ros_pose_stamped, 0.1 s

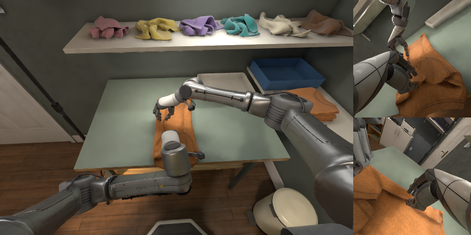R 639 33 844, 0 17 -99, 5 98 17, 16, tips 16 35 135, 25 67 136, 7 68 135, -11 68 131. L 468 -10 847, 16 2 -99, -98 -14 -16, 16, tips 16 -34 134, 26 -66 136, 6 -66 135, -12 -68 131. Base. Camera 133 -5 1442, 64 -4 -76, -6 -100 0
right_pose: {position: {x: 0.6390, y: 0.0328, z: 0.8442}, orientation: {x: -0.023, y: -0.996, z: -0.085, w: 0.002}}
right_gripper: {position: 0.0164}
right_thumb: {thumb_x: 0.0159, thumb_y: 0.0346, thumb_z: 0.1346}
right_index: {index_x: 0.0252, index_y: 0.0668, index_z: 0.1362}
right_middle: {middle_x: 0.0067, middle_y: 0.0675, middle_z: 0.1352}
right_ring: {ring_x: -0.0113, ring_y: 0.0677, ring_z: 0.1312}
left_pose: {position: {x: 0.4677, y: -0.0097, z: 0.8473}, orientation: {x: -0.754, y: 0.652, z: -0.053, w: 0.061}}
left_gripper: {position: 0.0161}
left_thumb: {thumb_x: 0.0158, thumb_y: -0.0340, thumb_z: 0.1342}
left_index: {index_x: 0.0256, index_y: -0.0662, index_z: 0.1363}
left_middle: {middle_x: 0.0064, middle_y: -0.0664, middle_z: 0.1351}
left_ring: {ring_x: -0.0116, ring_y: -0.0682, ring_z: 0.1310}
base: {forward: 0.0000, left: 0.0000, turn_left: 0.000}

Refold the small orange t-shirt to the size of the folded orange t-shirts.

right_pose: {position: {x: 0.6382, y: 0.0331, z: 0.8430}, orientation: {x: -0.023, y: -0.997, z: -0.067, w: 0.003}}
right_gripper: {position: 0.0265}
right_thumb: {thumb_x: 0.0148, thumb_y: 0.0291, thumb_z: 0.1346}
right_index: {index_x: 0.0251, index_y: 0.0720, index_z: 0.1357}
right_middle: {middle_x: 0.0066, middle_y: 0.0722, middle_z: 0.1355}
right_ring: {ring_x: -0.0113, ring_y: 0.0725, ring_z: 0.1315}
left_pose: {position: {x: 0.4631, y: -0.0087, z: 0.8454}, orientation: {x: -0.760, y: 0.647, z: -0.041, w: 0.047}}
left_gripper: {position: 0.0268}
left_thumb: {thumb_x: 0.0153, thumb_y: -0.0292, thumb_z: 0.1340}
left_index: {index_x: 0.0246, index_y: -0.0722, index_z: 0.1353}
left_middle: {middle_x: 0.0064, middle_y: -0.0712, middle_z: 0.1352}
left_ring: {ring_x: -0.0116, ring_y: -0.0728, ring_z: 0.1315}
